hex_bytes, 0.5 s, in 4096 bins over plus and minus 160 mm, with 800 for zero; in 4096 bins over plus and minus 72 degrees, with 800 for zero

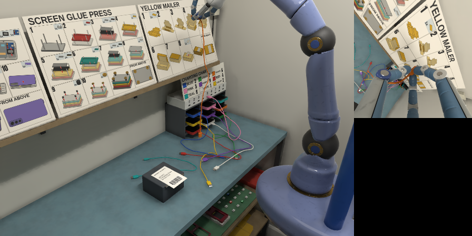R 70 146 1154, -57 65 50, 33 -38 86, 9, tips 0 -14 146, 9 5 143, -12 7 146. Base. Camera 759, 0 45 89, 100 0 0

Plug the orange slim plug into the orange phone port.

72E85B7BE8157DE801FFF800800800800800800800800800800800800
